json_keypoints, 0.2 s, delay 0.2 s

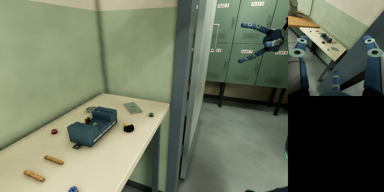R 253 -154 302, 68 73 -11, 73 -69 -5, 142, tips 0 -82 147, 71 41 147, -71 41 147. Base. Camera 157 626 356, 59 -72 -38, -78 -63 -1
{"arm": {"points": [171.1, -241.0, 315.5, 193.9, -98.3, 306.2, 311.5, -209.7, 298.4], "thumb": [0.0, -81.8, 146.7], "index": [70.7, 40.7, 146.7], "middle": [-70.7, 40.7, 146.7]}, "base": [0.0, 0.0, 0.000]}

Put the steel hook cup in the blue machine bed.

{"arm": {"points": [172.9, -239.3, 315.6, 195.7, -96.7, 306.1, 313.2, -208.0, 298.2]}, "base": [31.5, 35.8, 0.000]}
